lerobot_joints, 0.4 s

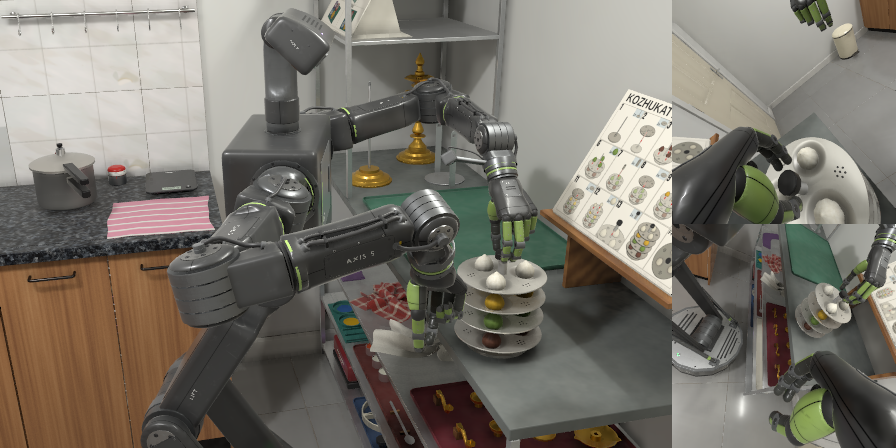R joints 74 100 -60 122 118 -85 -50, 279 -379 223, -7 -22 -97, 26 94 -23, 18, tips 15 31 124, 23 63 126, 6 63 125, -10 40 66, -21 39 60. L joints 101 32 -97 104 100 -48 -2, 444 -11 208, 0 -2 -100, -29 96 -2, 40, tips 15 -19 124, 24 -74 125, 6 -74 125, -10 -40 65, -21 -39 59. Torso joints 455. Base. Camera 238 -1361 800, -8 92 -37, 100 8 -1
{"right_j1.pos": 73.7, "right_j2.pos": 100.1, "right_j3.pos": -60.4, "right_j4.pos": 122.1, "right_j5.pos": 118.2, "right_j6.pos": -84.9, "right_j7.pos": -50.0, "right_grip.pos": 18, "right_thumb_x.pos": 15.0, "right_thumb_y.pos": 30.6, "right_thumb_z.pos": 124.4, "right_index_x.pos": 23.3, "right_index_y.pos": 63.4, "right_index_z.pos": 125.7, "right_middle_x.pos": 6.1, "right_middle_y.pos": 63.1, "right_middle_z.pos": 125.3, "right_ring_x.pos": -10.1, "right_ring_y.pos": 40.4, "right_ring_z.pos": 66.0, "right_little_x.pos": -21.1, "right_little_y.pos": 39.0, "right_little_z.pos": 59.7, "left_j1.pos": 100.9, "left_j2.pos": 32.0, "left_j3.pos": -96.7, "left_j4.pos": 104.4, "left_j5.pos": 100.2, "left_j6.pos": -48.5, "left_j7.pos": -2.3, "left_grip.pos": 41, "left_thumb_x.pos": 15.3, "left_thumb_y.pos": -19.3, "left_thumb_z.pos": 124.2, "left_index_x.pos": 23.8, "left_index_y.pos": -74.3, "left_index_z.pos": 125.4, "left_middle_x.pos": 6.2, "left_middle_y.pos": -74.0, "left_middle_z.pos": 125.3, "left_ring_x.pos": -9.9, "left_ring_y.pos": -39.9, "left_ring_z.pos": 65.0, "left_little_x.pos": -21.4, "left_little_y.pos": -38.7, "left_little_z.pos": 58.5, "t1.pos": 455.4, "forward.pos": 0.0, "left.pos": 0.0, "turn_left.pos": 0.0}

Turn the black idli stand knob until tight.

{"right_j1.pos": 73.7, "right_j2.pos": 100.2, "right_j3.pos": -60.4, "right_j4.pos": 122.1, "right_j5.pos": 118.2, "right_j6.pos": -84.9, "right_j7.pos": -50.2, "right_grip.pos": 18, "right_thumb_x.pos": 14.9, "right_thumb_y.pos": 31.5, "right_thumb_z.pos": 124.4, "right_index_x.pos": 23.3, "right_index_y.pos": 63.4, "right_index_z.pos": 125.7, "right_middle_x.pos": 6.0, "right_middle_y.pos": 62.8, "right_middle_z.pos": 125.1, "right_ring_x.pos": -10.2, "right_ring_y.pos": 40.7, "right_ring_z.pos": 65.9, "right_little_x.pos": -20.8, "right_little_y.pos": 39.0, "right_little_z.pos": 59.6, "left_j1.pos": 106.1, "left_j2.pos": 28.9, "left_j3.pos": -92.7, "left_j4.pos": 104.1, "left_j5.pos": 104.0, "left_j6.pos": -53.2, "left_j7.pos": 1.6, "left_grip.pos": 62, "left_thumb_x.pos": 15.3, "left_thumb_y.pos": -9.3, "left_thumb_z.pos": 124.2, "left_index_x.pos": 23.8, "left_index_y.pos": -84.3, "left_index_z.pos": 125.3, "left_middle_x.pos": 6.2, "left_middle_y.pos": -84.2, "left_middle_z.pos": 125.3, "left_ring_x.pos": -9.8, "left_ring_y.pos": -39.9, "left_ring_z.pos": 66.0, "left_little_x.pos": -21.3, "left_little_y.pos": -38.7, "left_little_z.pos": 59.5, "t1.pos": 455.5, "forward.pos": 0.0, "left.pos": -0.2, "turn_left.pos": 0.0}
